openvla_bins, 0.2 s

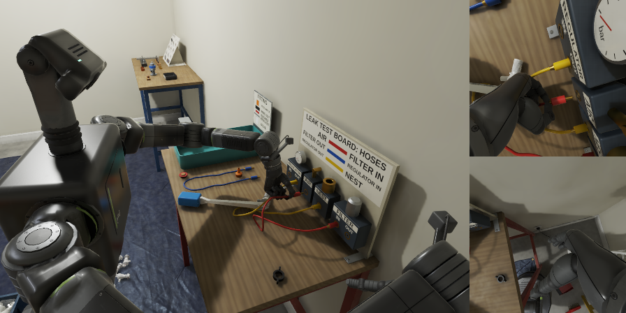R 261 265 524, -41 34 85, 79 60 14, 96, tips 15 -12 123, 21 106 124, 4 106 125, -13 107 122, -28 104 102. L 200 152 1001, 58 79 -22, 30 -45 -84, 0, tips 19 -40 106, 20 -49 107, 6 -46 62, -10 -43 55, -22 -42 50. Base. Camera 1549, 0 -86 -51

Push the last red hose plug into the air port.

128 128 128 128 128 128 255 128 128 128 128 128 128 128 128 128 128 128 128 128 128 128 128 128 128 128 128 128 0 128 128 128 128 128 128 128 128 129 128 128 128 128 128 128 128 128 128
